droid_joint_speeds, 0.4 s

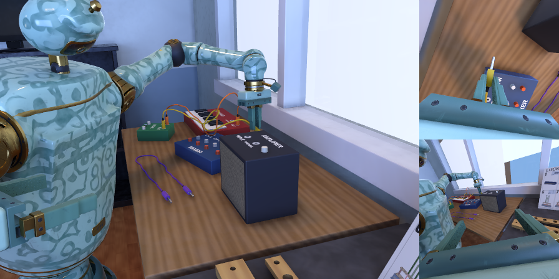R joints 14 31 58 136 -90 119 -64, 323 -298 262, 37 92 -14, 93 -37 0, 110. L joints -21 111 30 93 -96 93 -58, 501 469 133, 3 -10 -99, -68 -73 6, 14. Torso joints 194. Base. Camera 632 -658 471, -24 92 -32, 97 24 -5

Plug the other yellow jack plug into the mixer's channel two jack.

[0.00, 0.00, 0.00, 0.00, 0.00, 0.00, 0.00, 0.00, 0.19, 0.44, -0.65, -0.03, -0.43, 0.84, -0.24, 1.00, -0.001, 0.000, 0.000, 0.000]
